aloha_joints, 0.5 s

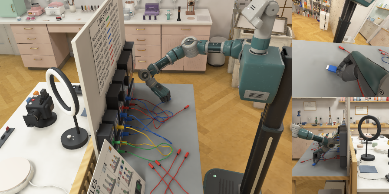R joints 83 17 -112 56 -56 100 63, 501 -108 21, -16 -26 -95, -92 38 5, 0, tips 15 40 124, 16 55 125, 7 44 67, -10 41 60, -21 41 54. Torso joints 737. Base. Camera 226 1166 972, 25 -77 -58, -96 -28 -3
[1.440, 0.301, -1.952, 0.972, -0.973, 1.748, 1.096, 0.00, 0.015, 0.040, 0.124, 0.016, 0.055, 0.125, 0.007, 0.044, 0.067, -0.010, 0.041, 0.060, -0.021, 0.041, 0.054, 0.737, 0.000, 0.000, 0.000]

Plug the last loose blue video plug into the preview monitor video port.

[1.440, 0.301, -1.952, 0.972, -0.974, 1.749, 1.096, 0.00, 0.015, 0.042, 0.124, 0.016, 0.054, 0.125, 0.007, 0.044, 0.069, -0.010, 0.041, 0.061, -0.022, 0.040, 0.056, 0.737, 0.000, 0.000, 0.000]
